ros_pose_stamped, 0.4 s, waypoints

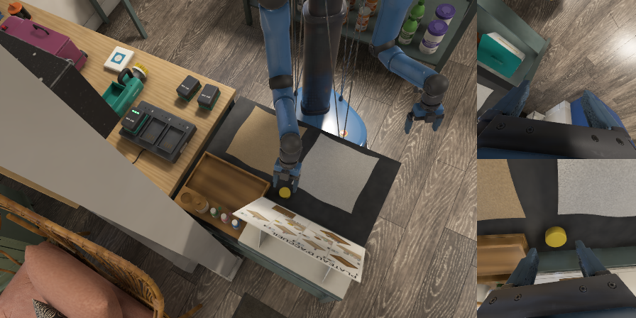R 598 -230 916, 38 -14 -91, 37 93 1, 68. L 404 321 916, 26 0 -97, 0 100 0, 94. Base. Camera 1051 -235 2278, -39 -12 -91, 3 99 -14
right_pose: {position: {x: 0.5978, y: -0.2301, z: 0.9158}, orientation: {x: 0.183, y: 0.961, z: -0.034, w: 0.205}}
right_gripper: {position: 0.0676}
left_pose: {position: {x: 0.4038, y: 0.3206, z: 0.9161}, orientation: {x: -0.001, y: 0.991, z: 0.000, w: 0.131}}
left_gripper: {position: 0.0940}
base: {forward: 0.0000, left: 0.0000, turn_left: 0.000}

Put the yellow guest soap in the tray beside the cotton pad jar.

right_pose: {position: {x: 0.6114, y: -0.2358, z: 0.8759}, orientation: {x: 0.182, y: 0.961, z: -0.033, w: 0.205}}
left_pose: {position: {x: 0.4038, y: 0.3209, z: 0.9160}, orientation: {x: -0.001, y: 0.991, z: 0.000, w: 0.131}}
base: {forward: 0.0001, left: 0.0001, turn_left: 0.000}
